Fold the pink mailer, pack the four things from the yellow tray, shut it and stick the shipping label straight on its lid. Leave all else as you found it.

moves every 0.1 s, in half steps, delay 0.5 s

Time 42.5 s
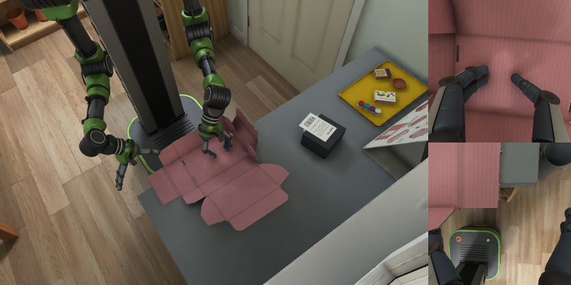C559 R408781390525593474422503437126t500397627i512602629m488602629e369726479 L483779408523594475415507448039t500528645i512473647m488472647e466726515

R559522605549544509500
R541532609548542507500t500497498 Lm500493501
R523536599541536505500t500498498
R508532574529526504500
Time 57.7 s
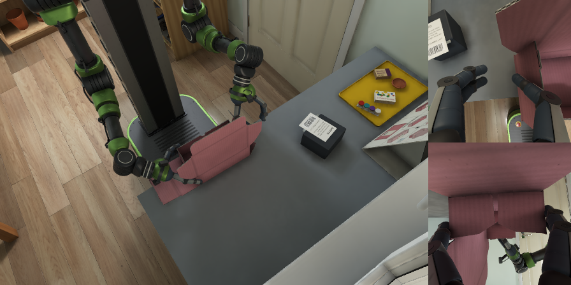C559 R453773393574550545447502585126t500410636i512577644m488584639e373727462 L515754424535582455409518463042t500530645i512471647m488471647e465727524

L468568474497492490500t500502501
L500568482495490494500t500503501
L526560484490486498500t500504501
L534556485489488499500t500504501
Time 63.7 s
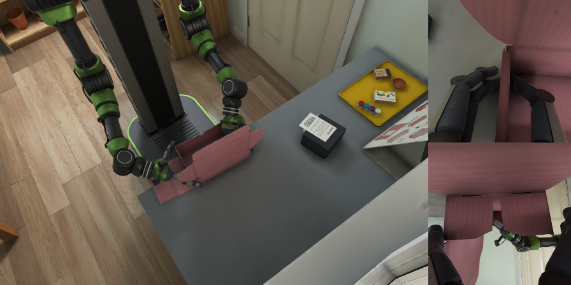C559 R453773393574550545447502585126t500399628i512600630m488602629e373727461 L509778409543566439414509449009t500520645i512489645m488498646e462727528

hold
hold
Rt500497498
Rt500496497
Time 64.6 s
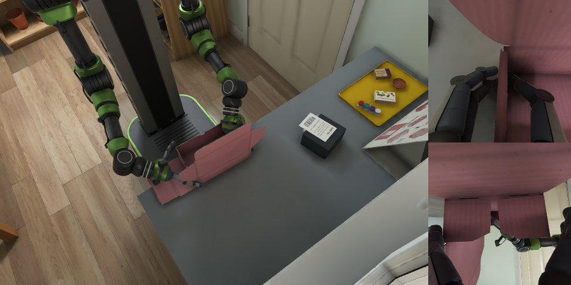C559 R453773393574550545447502585126t500397627i512600630m488602629e373727461 L509778409544565438414511450008t500519645i512489645m488498646e462727528

L491510502490500506500t500502500i500497500m500498499
L490500503492502506500t500504500i500496500m500497499
L490486506499502508500t500505500i500495500m500497499
L491470508506500510500t500512500i500487501m500480499
L492446512517500514500t500511500i500486501m500475500
L491428518528500518500t500506500m500480500
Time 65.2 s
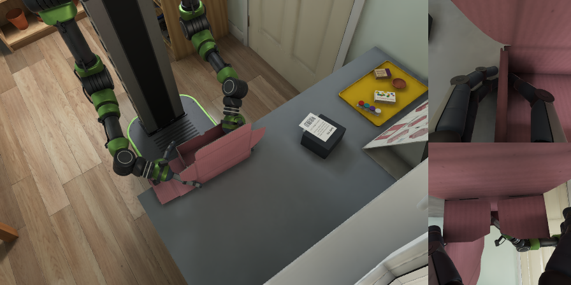C559 R453773393574550545447502585126t500397627i512600630m488602629e373727461 L509779409543567439414508449010t500520645i512489645m488497647e462727528

L488416529539498522500t500499500m500491500
R500500500 L484414540545498522500t500498500i500497500
L482426544546496521500
L485442541541496518500
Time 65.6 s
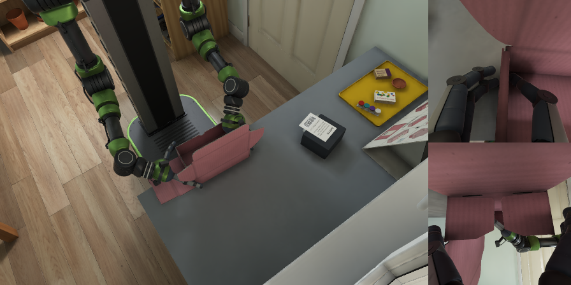C559 R454773392574550545447502585126t500397627i512600630m488602629e373727461 L508778409539569439414504449018t500524645i512485645m488493646e462727528

L489464530529498512500
hold
hold
hold
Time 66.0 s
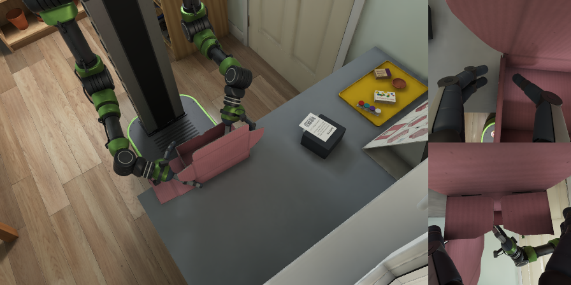C559 R454773393574550545447502585126t500397627i512600630m488602629e373727461 L506767412531581450414503450042t500531645i512472646m488471646e464727524

hold
hold
hold
hold
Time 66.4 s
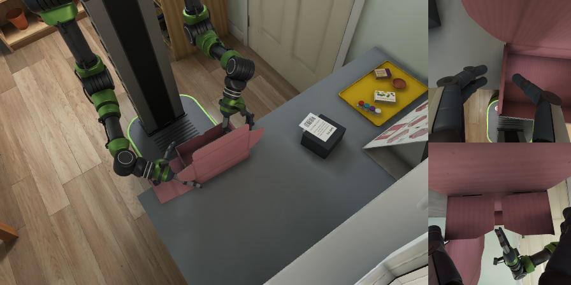C559 R454773392574550545447502585126t500397627i512600630m488602629e373727461 L503759419523592469414505450042t500531645i512471646m488471646e467727519

R497500503
R495500504
hold
hold
R500498503
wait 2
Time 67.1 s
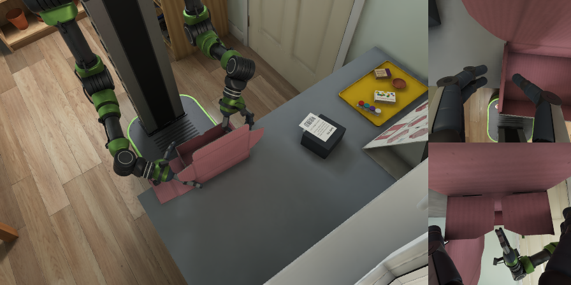C559 R454773392574550545447502585126t500397627i512600630m488602629e373727461 L503758419523593470414505450042t500531645i512471646m488471646e467727519

R484492493498500501500t500509506i500490506m500490506 L491496508508500504500
R465484483497498503500t500513509i500487508m500487508 L478494508515502508500
R444474471494496508500i500487508m500487508 L450492490
R431466464492490515500t500510507i500489507m500488508 L425500466507502505500
R422460466488480523500t500512508i500488508m500488508 L417526454500502503500
R417454473483468530500t500513508i500489507m500488507 L426556455494500502500
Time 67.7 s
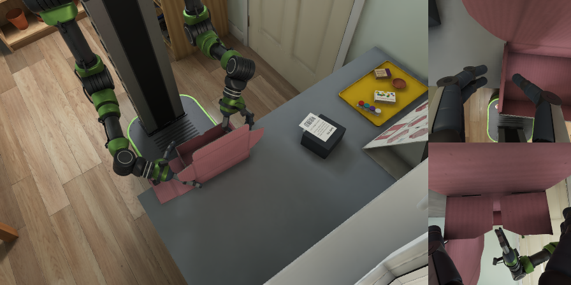C559 R453773393574550545447502585126t500397627i512600630m488602629e373727462 L503758419523593470414505450042t500531645i512471646m488471646e467727519

R421454483477454535500t500512507i500489506m500489506 L447588468
R424458490472446539500t500511504i500489503m500489504 L468606480493500504500
R434468496468440540500t500511502i500489502m500491503 L485598492
R442476499465436540500t500513500i500487500m500488501 L494578500
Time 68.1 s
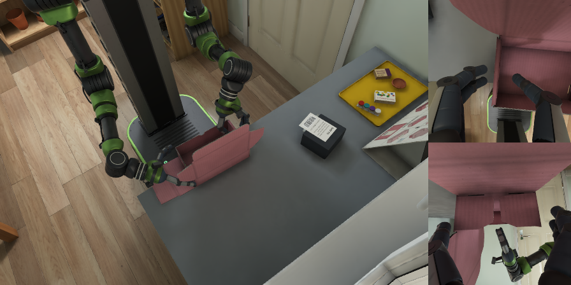C559 R446770389572553545445503584126t500410636i512586639m488588638e372727461 L497758418520595476413505451042t500531645i512471646m488471646e468726516

R452484501461434538500t500512500i500488500m500487500 L498554501
R459488503459434535500t500512500i500489500m500489500 L500538503
R464492504455434530500t500512500i500488500m500489500 L500524503m500500501
R468494506454434526500t500512500i500488500m500488500 Lm500500502
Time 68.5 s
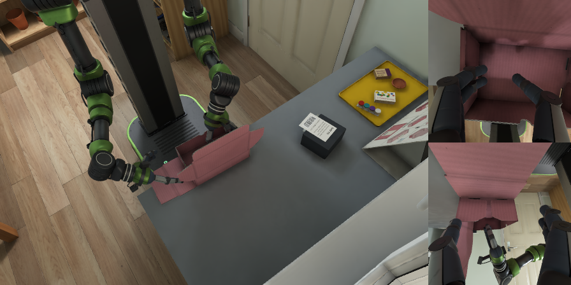C559 R435764385554567550432501573126t500423644i512575646m488576645e374726454 L488767411519595474413504451042t500531645i512471646m488471646e466726516

R474496506453432521500t500512500i500488500m500488500
R476496509452432517500t500512500i500488500m500488500 Lt500497500i500502500m500500502
R478498511451432513500t500512500i500488500m500488500 Lt500492498i500506499m500504501
R479498512451434510500t500512500i500488500m500488500 Lt500487497i500510498m500508500
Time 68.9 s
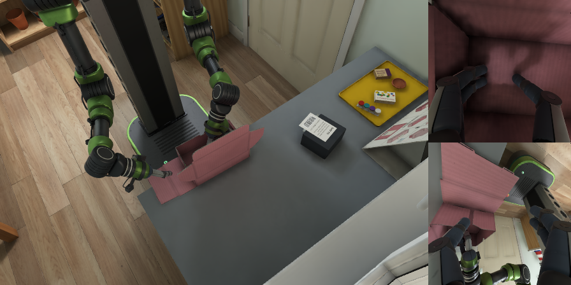C559 R424761385516587546409495541101t500440646i512558647m488559647e376725449 L487779410518594472413502451043t500531645i512471646m488471645e466726517

R476502512455440506500t500511500i500489500m500488500
R475508513459446503500t500505500i500495500m500495500 Lt500506502i500495501m500500503
R469514513462450501500t500504500i500496500m500495500
R466518513463452500500t500504499i500497499 Lm500499504
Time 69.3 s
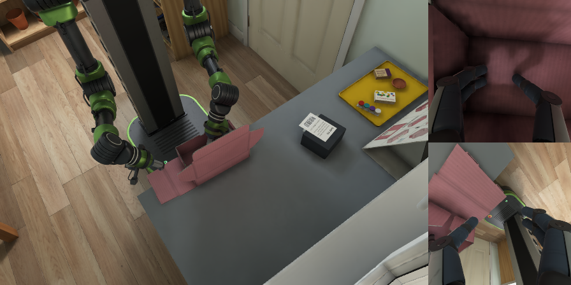C559 R419760385494596526401490512076t500453646i512545647m488547647e376726453 L487779410519594472413503451043t500531645i512471646m488471644e466726517

R465524514465452498500t500510497i500492498m500492498 Lt500507501
R468530511466452497500t500501500i500499500m500498500 Lt500507501m500499504
R473540512469452494500t500498501 Lt500506501m500499504
R481548511471452493500i500503501 Lt500505501
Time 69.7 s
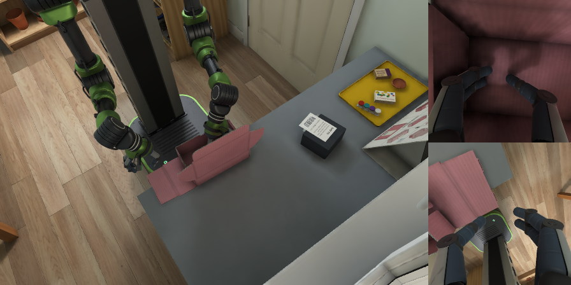C559 R414761387485599492404483477047t500468646i512531647m488533647e372727463 L487779410520594473413504450029t500521643i512479645m488471644e466726517

R489550509476460494500 Lm500498505
R498548507482468494500t500499500
R503532503490480498500
R504518502494490500500 Lt500498500
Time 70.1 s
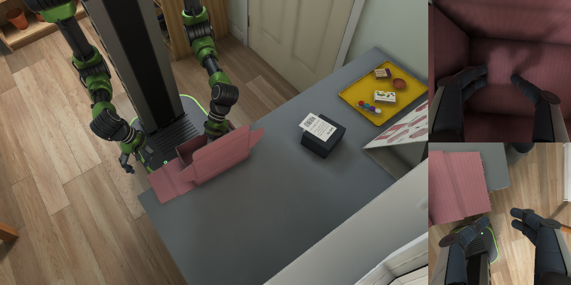C559 R409764388490595472412478459036t500474644i512526646m488528646e367726476 L487779410519594473413503450039t500528645i512472646m488471645e466726517

Lt500497500
Lm500497504
R502502499
hold
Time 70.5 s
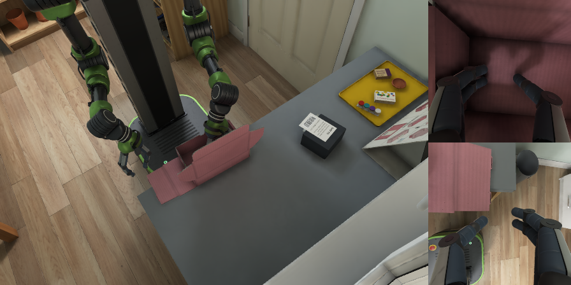C559 R406772390504589455424473441041t500470646i512529647m488529647e364725486 L487779411519594473413504450044t500533646i512471646m488472646e466726517

R503512497497492500500
R506530498492476499500 Lm500496503
R507550499482456500500
R510564502465436498500
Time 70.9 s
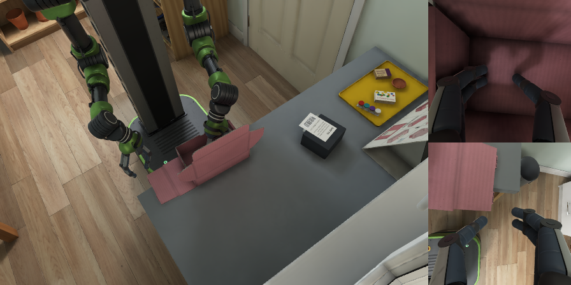C559 R407774390506588453427472438042t500470645i512529647m488529647e364724487 L487779411520594473413504450042t500531646i512471646m488472647e466726517

R516556494449426498500
R526536478435424497500 Lm500496503
R533514465427424491500
R530502462428422482500
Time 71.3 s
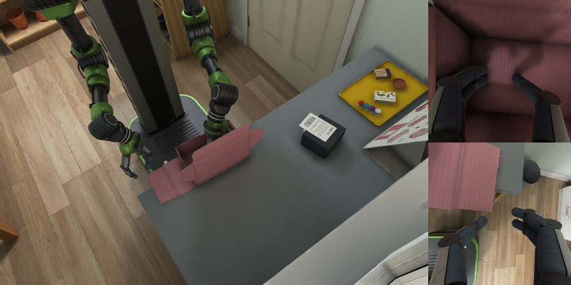C559 R407776390510587451431470434042t500470645i512529647m488529647e364724487 L487779411520594473413504450042t500531646i512471646m488472647e466726517

R524480469438426476500
R517450480455434475500
R516418492473450481500 Lm500495503
R518394500488466486500
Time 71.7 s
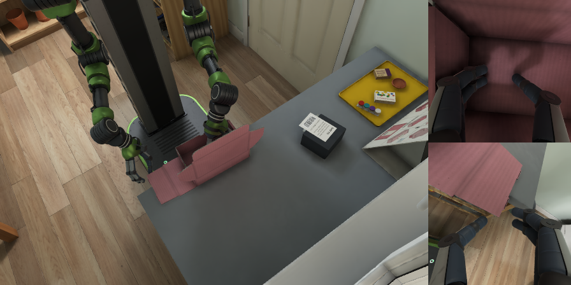C559 R410784388533571437459451423042t500470645i512529647m488529647e364723491 L487779411520594473413504450042t500531646i512471646m488471647e466726517

R526386509499482493500
R539390519507492496500
R554402528513500497500
R569414536518506500500
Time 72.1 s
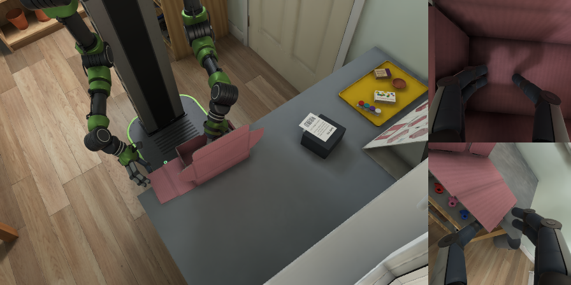C559 R415779383565544438480431431042t500470645i512529647m488529647e369724490 L487779410520594473413504450042t500531646i512471646m488471646e466726517

R580430540521510500500
R588446543524512501500t500501500
R590464542525516502500
R593478542529522504500
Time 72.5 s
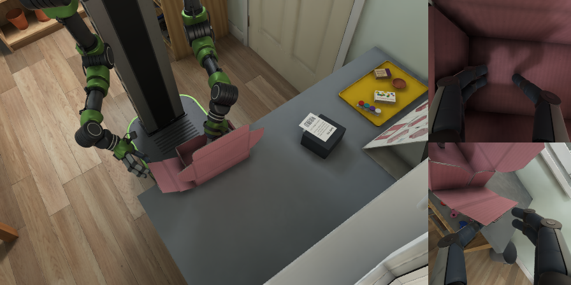C559 R419762385573540445485431429043t500469645i512529647m488529647e370724489 L486779410520594473413504450042t500531646i512471646m488471646e466726517

R592492535535534507500
R589506525540548508500 Lm500495503
R583520512545560510500
R578532500549568509500
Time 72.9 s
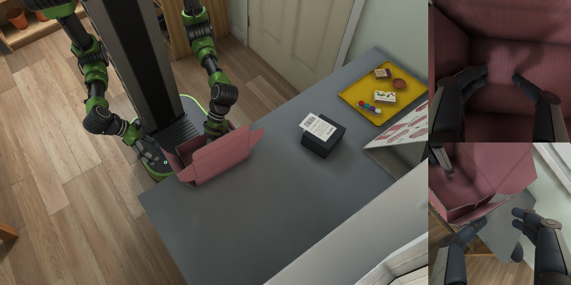C559 R430752390570546446482438424042t500469645i512529647m488529647e364724489 L486779410520594473413504450042t500531646i512471646m488471646e466726517

R569542489548572504500
R560550478541572499500t500497501
R551554468530570496500
R546554461519564495500t500496501
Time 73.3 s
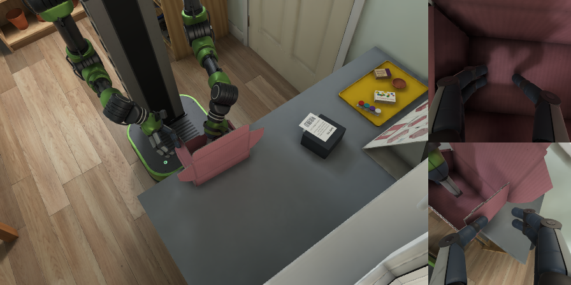C559 R445750396556560444467454418040t500471645i512529647m488529647e359725483 L486779410520594473413504450042t500531646i512471646m488471646e466726516

R532554457510554494500 Lm500495504
R516554453504542489500t500497500
R502554456498528488500
R499558462495514491500 Lm500494504
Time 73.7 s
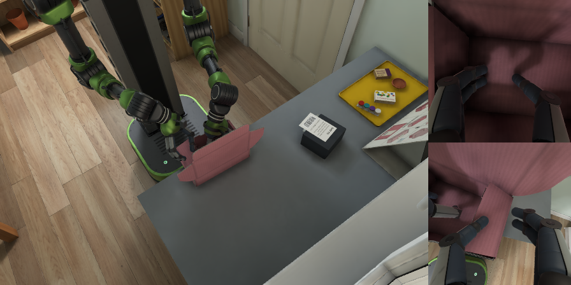C559 R454756395535575443441470425040t500472645i512529647m488529647e364727472 L486779410520594473413504450042t500531646i512471646m488471646e466726517

R500570472495506494500
R505560478495500497500t500505499i500497499m500497500
R504540489494498500500t500507499i500493499m500497499
hold
